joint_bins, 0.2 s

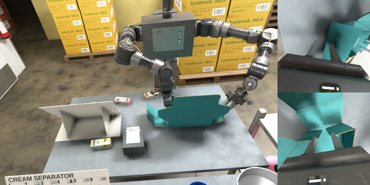R joints 98 5 -116 97 -61 4 92, 491 -42 876, 1 6 -100, -100 2 -1, 48. L joints 86 61 -112 101 -39 15 -48, 496 318 850, 10 -55 -83, -1 -84 55, 39. Torso joints 733. Base. Camera 1298 -145 1685, -77 -7 -63, -1 100 -9

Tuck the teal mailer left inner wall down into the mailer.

127 126 128 126 128 128 129 105 125 126 133 139 137 119 140 110 128 128 128 128
